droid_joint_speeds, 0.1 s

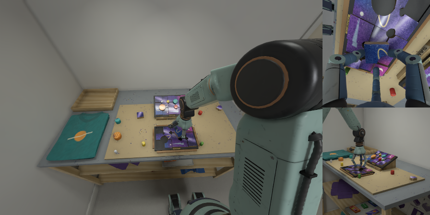R joints -8 19 119 -3 34 17, 397 56 74, 1 -1 -100, 99 -12 1, 56, tips 0 -38 146, 32 20 146, -28 16 146. Torso joints 269. Base. Camera 52 205 678, 68 -4 -74, -6 -100 0

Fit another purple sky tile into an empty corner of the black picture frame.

[-0.61, -0.09, 0.21, -0.16, -0.13, 1.50, 0.71, 0.000, 0.000, 0.000, 0.000, 0.000, 0.000, 0.000, 0.000, 0.000, 0.000, 0.000, 0.000, 0.00]
